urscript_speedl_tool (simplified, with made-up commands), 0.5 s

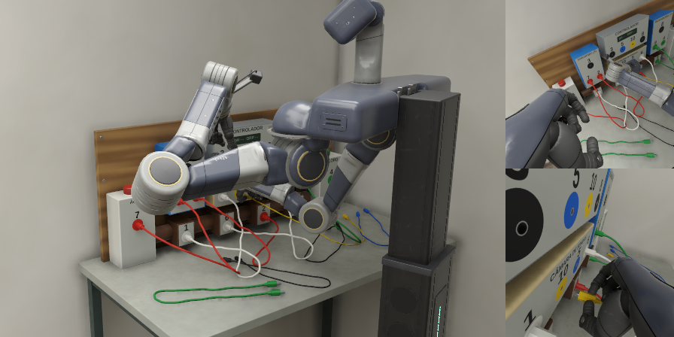R -9 622 1920, -11 87 48, 76 -24 60, 1, tips 17 35 106, 19 57 108, 6 46 62, -10 44 56, -22 43 50. L -59 340 1441, 28 94 20, 52 3 -85, 13, tips 17 -27 106, 17 -67 108, 6 -43 74, -10 -40 66, -21 -39 60. Base. Camera 769, 0 26 97, 100 -1 0

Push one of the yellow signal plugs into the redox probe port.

right: speedl(in_tool([0.020, -0.004, 0.009, -0.15, -0.06, 0.15]), a=5)
right: rq_move(255)
right: set_thumb([0.000, 0.000, 0.000])
right: set_index([0.000, 0.000, 0.000])
right: set_middle([0.000, 0.000, 0.000])
right: set_ring([0.000, 0.000, 0.000])
right: set_little([0.000, 0.000, 0.000])
left: speedl(in_tool([0.000, -0.001, 0.000, 0.00, 0.00, 0.00]), a=5)
left: rq_move(221)
left: set_thumb([0.000, 0.000, 0.000])
left: set_index([0.000, 0.000, 0.000])
left: set_middle([0.000, 0.000, 0.000])
left: set_ring([0.000, 0.000, 0.000])
left: set_little([0.000, 0.000, 0.000])
set_base([0.000, 0.000, 0.000])
